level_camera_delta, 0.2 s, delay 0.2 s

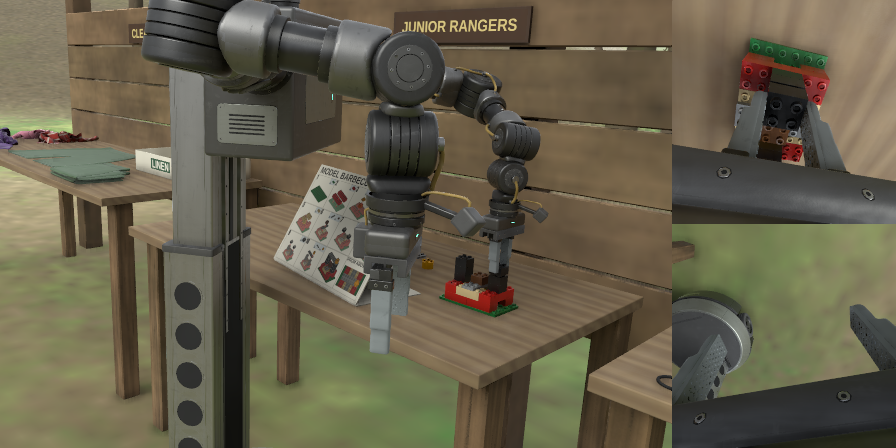R 73 289 730, 0 100 0, -26 0 -96, 110. L 389 436 1471, 0 100 0, -74 0 -68, 31. Base. Camera 541, 1 23 97, 100 -3 0

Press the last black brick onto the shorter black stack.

R500500500 L500514500500500500470 B500500500
